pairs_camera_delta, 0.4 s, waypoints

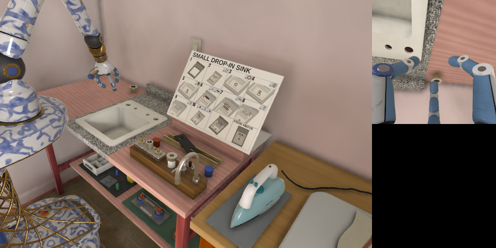R -373 -196 1280, 9 67 74, -52 -60 61, 60, tips 0 -38 146, 33 19 146, -33 19 147. Base. Camera 1340, 6 -86 -51

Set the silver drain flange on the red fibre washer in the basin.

position x=+1 y=+0 z=-1 rotation rx=+0.1 ry=+0.0 rz=+0.0 grip=+1 thumb thumb_x=+0 thumb_y=+0 thumb_z=+0 index index_x=+0 index_y=+0 index_z=+0 middle middle_x=+0 middle_y=+0 middle_z=+0 | base forward=+1 left=+11 turn_left=-0.1
